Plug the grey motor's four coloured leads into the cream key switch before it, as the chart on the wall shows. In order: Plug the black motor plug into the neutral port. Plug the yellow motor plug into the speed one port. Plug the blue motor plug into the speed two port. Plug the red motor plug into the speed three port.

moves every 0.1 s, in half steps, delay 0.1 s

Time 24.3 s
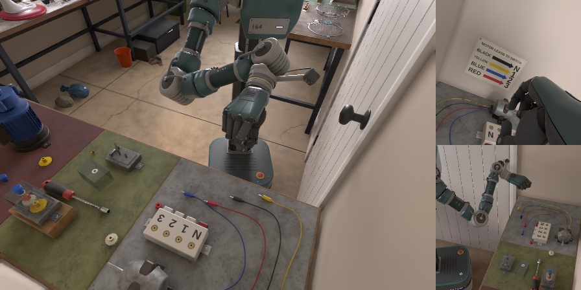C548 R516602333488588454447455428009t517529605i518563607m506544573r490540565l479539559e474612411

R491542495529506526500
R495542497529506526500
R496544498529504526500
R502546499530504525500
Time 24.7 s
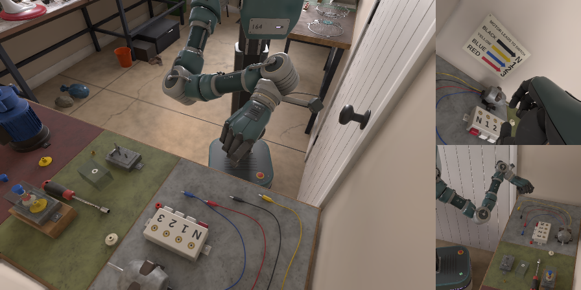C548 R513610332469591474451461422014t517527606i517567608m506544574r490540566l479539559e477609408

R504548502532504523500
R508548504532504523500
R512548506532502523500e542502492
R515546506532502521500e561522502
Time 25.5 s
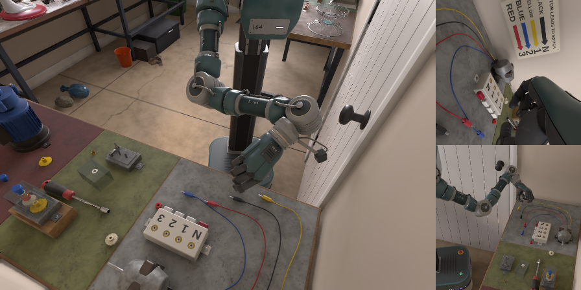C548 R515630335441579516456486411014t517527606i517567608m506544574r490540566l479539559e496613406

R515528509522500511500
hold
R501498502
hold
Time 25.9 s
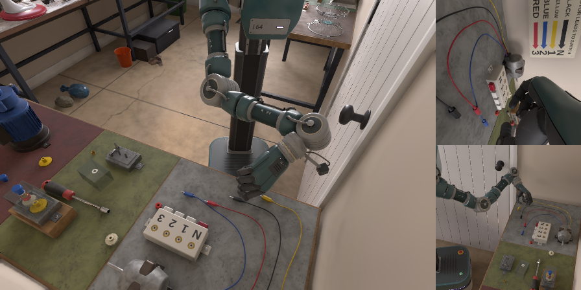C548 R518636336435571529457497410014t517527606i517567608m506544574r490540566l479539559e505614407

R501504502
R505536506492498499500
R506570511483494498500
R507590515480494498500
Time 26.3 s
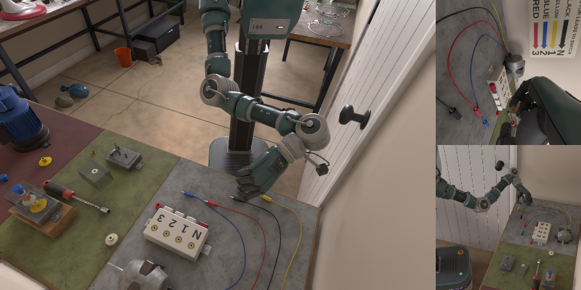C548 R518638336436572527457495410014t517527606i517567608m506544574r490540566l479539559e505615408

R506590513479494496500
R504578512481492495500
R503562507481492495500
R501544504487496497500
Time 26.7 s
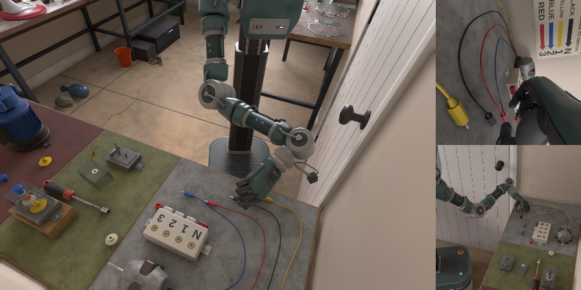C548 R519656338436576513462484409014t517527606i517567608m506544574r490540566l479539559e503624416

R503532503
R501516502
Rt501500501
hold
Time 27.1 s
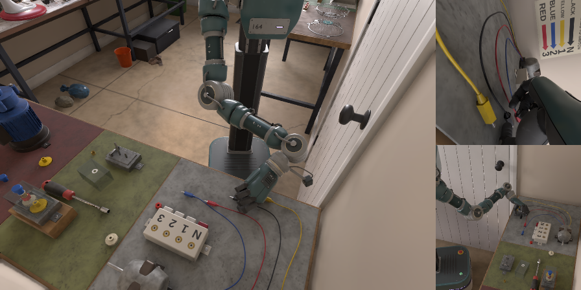C548 R519663338437577508463479410013t515527605i517567608m506544574r490540566l479539559e502627419

Rt503499501
R500504503498500501500t503501501i500497500
R501506502497500503500t503504501i501495500
R501508502493500503500
R498510501491500505500i501495500
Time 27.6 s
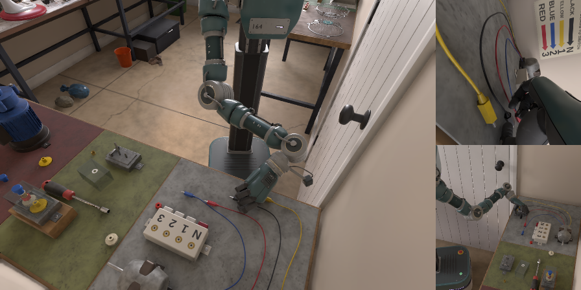C548 R519663338437577507463478410012t514528605i517565608m506544574r490540566l479539559e502627419

R497512503491500505500i500495500
R496514501493500503500t504503501i500495500
R496514501495502504500t505503501i500495500
R494514499497502503500t506504501i500501500
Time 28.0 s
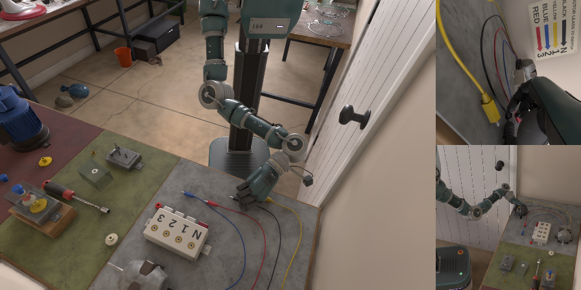C548 R520663338435576502464472411006t512530605i518559608m506544574r490540566l479539559e502628420

hold
Rt506504501
hold
Rt506503501
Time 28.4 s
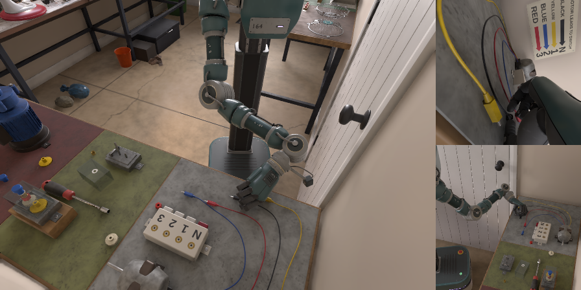C548 R520664339435576502464471411004t512533605i518560608m506544574r490540566l479539559e503628420

Rt506503501
hold
hold
Rt506503501
hold
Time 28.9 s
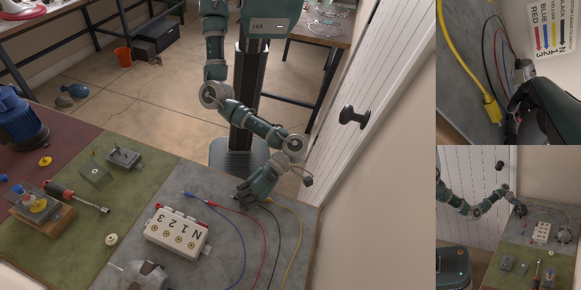C548 R520664338435576502464471411003t512534605i518560608m506544574r490540566l479539559e503628420

hold
Rt506500501i500498499
Rt506505498i501493496m500500498r500500499l500500499
Rt507512495i502487493m500500497r500500497l501500497
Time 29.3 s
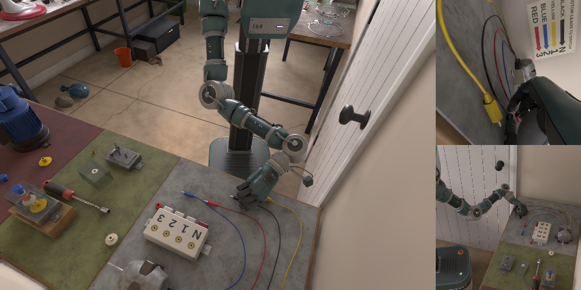C548 R520664338435576502464471411002t512535605i518559608m506544574r490540566l479539559e503628420

Rt508518491i504483490m500500497
Rm500500497r500500497
Rt508521488i504481488m500500497r500500497l501500498
Rt509523486i505481486m500500497l500500498
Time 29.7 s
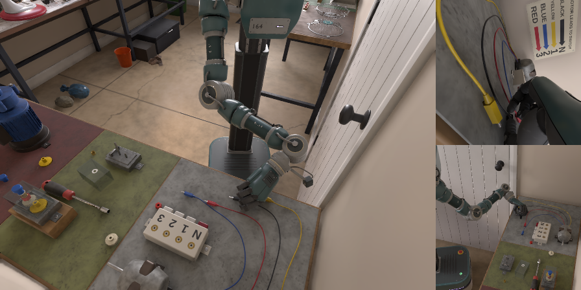C548 R520664338435576502464471412001t512535605i518558607m506544570r490540562l479539556e503628420

Ri505480486m500500497r500500497l500500498
Rm500500497r500500497l500500498
Rm500500497l500501498
Rm500500497r500501498l500501498
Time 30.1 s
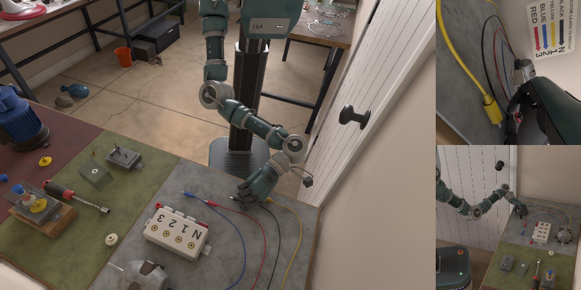C548 R520664338435576501464470412001t511535605i518558607m506544567r490540559l479539554e503628420

R493512501501500502500
Rm500501498r500501499l500501498
hold
R493510501r499501499l500501499
R494500502
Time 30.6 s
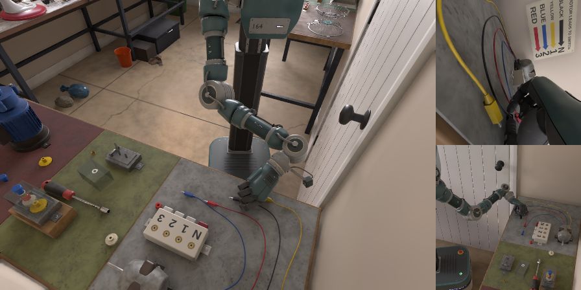C548 R520664338434576501464470412001t511535605i518558607m506545563r490541557l478541551e503628420

R493490501499502496500
R493480501492504483500t509523485m500500499r500502499
R494470502483506473500t508523483i504483489
R493460501481506467500t504515492i502488494m500501499e465506510
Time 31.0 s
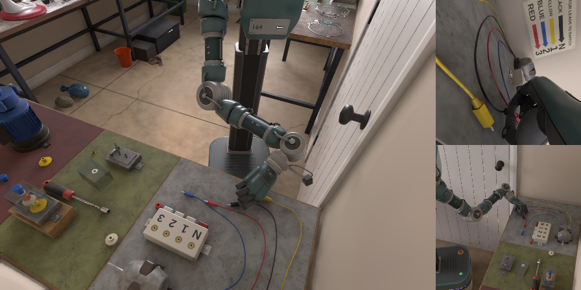C548 R519662338440580500460470413000t516542603i520551604m506545563r490542556l478542551e501628421

R492456496480506465500t505515492
R483454488480506465500t502498503i499501504m500499512r500497510l501497509
R478456482480506465500t502499501i499501502m500498512
R472464479483506470500t503509495i501492496m500499508r500499506l501499505
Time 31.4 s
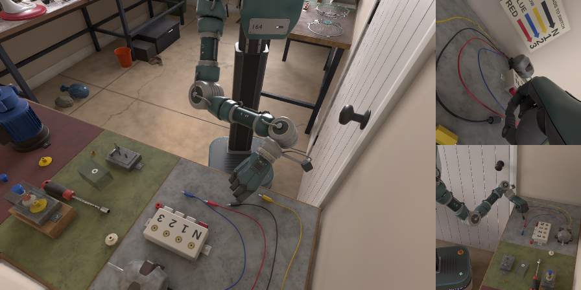C548 R516653336461592489449469420000t516541605i520551606m506544568r490541561l479539555e494630423

R484480487491502482500t505520487i504484488m500500498r500501498l500501498
Rt505521485i504482486m500500497r500500497l501500497
Rt504516489i503486490m500500497r500500497l501500497
Rt503512492i502490493m500500497r500500497l501501498
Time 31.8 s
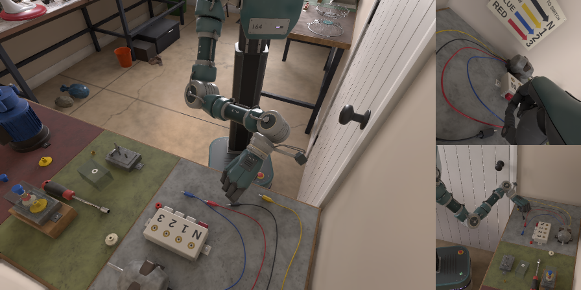C548 R514650333472595484444470422000t516542605i520551607m506543570r490541562l479539556e490630424

R501500502505494503500t503509493i502492494m500500498r500500498l500500499
R503500503514484512500t502499497i501502498m500500501r500500502l500500501
R505502503519476518500t501488501i499514501m500500505r500500504l500500503
R505504503523474520500t501483502i498518502l500500503
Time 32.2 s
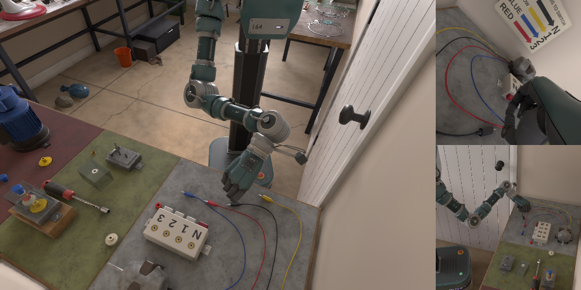C548 R514650333468594488452473417000t517541604i520552605m506543569r490540561l479539555e490630424

R505504503523472520500t500485503i498514502m500500504r500500503l500500503
R507504505523472520500t500493501
R507506505523472520500r500500502
R507504505523474520500i500499500l500500501
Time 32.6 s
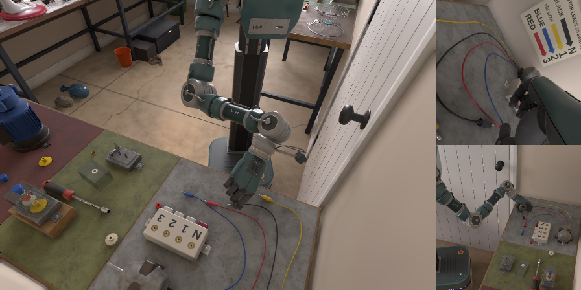C548 R515651334457590496472483406016t517525607i518569608m506543574r490540565l479539559e488627421

R507506505523474520500
R508506507523474520500t500501500
R507506505522472518500
R507504505522472518500
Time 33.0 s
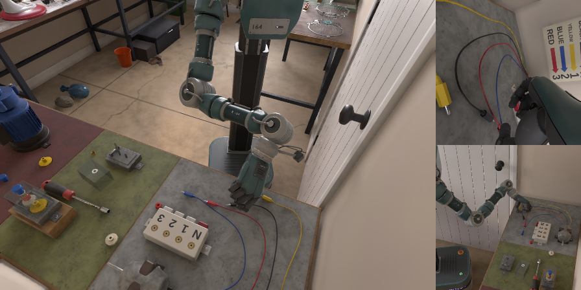C548 R515652335445584502492497400015t517526607i518568608m506543574r490541566l479539560e487625419

R504504505520478515500t500501500
R504500502
hold
hold
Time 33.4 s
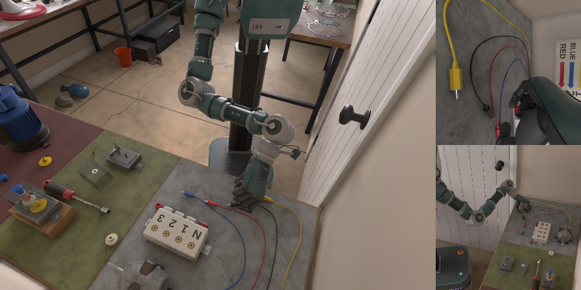C548 R516653335438579503504507400014t517527607i518568608m506543574r490541566l479539560e486623417

hold
hold
R503500503
R504498505
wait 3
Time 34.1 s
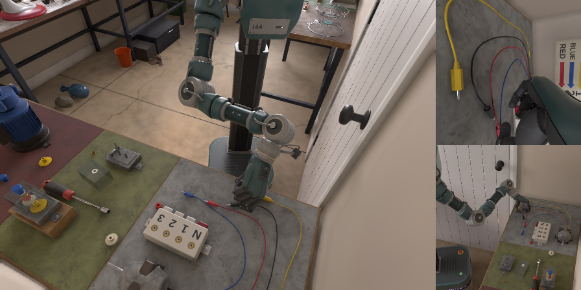C548 R516653336438579503504507400014t517527607i518568608m506543574r490541566l479539560e486623417

R498520501484500500500t500501499i500498499
R497540503469498499500t501507497i501493497m500500498r500500498l500500498
R497548505460498499500t500502499i500498499m500500501r500499500l501500500e471526541
R498538504462498497500t501508498i501493498m500500499r500500498l500500499
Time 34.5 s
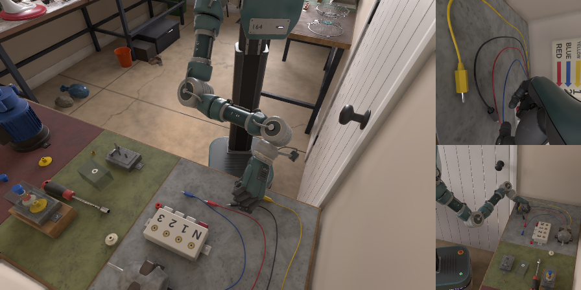C548 R515657335439579495504497400011t517529606i518565607m506543573r490541566l479539559e485626420

R501530502476498499500t499498502i499502502m500500501r500500501l500500501
R503524503490500500500t500502500i500497500m500500499r500500499l500500499
R503512500t499496502i499503502m500500501r500500501l500500501
R501506502500500500500t501497501
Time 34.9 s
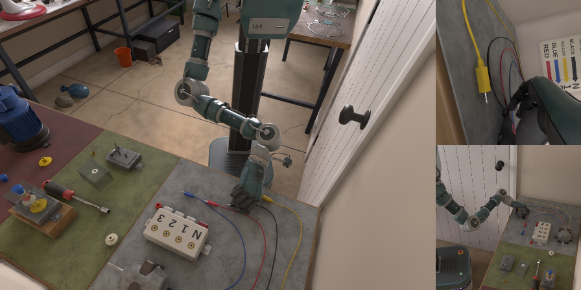C548 R515663335439577480505479402006t517532605i518563607m507543573r490540565l478539559e482629425

Rt502496502
R500504503t503496502
R500506503500500500500t502500502i500497500
R501506504497500500500t502503501i501495500
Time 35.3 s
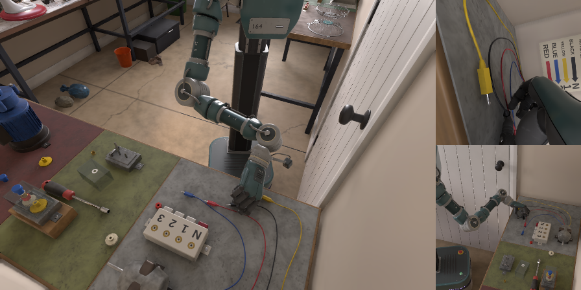C548 R515663335439577480505479402008t516531605i518564608m507543574r490540566l478539560e482629425

R499510506493500501500
R500510503490500500500t502503501i501495500
R498512501490500500500i500495500
R497512500493500501500t503502501i499500500
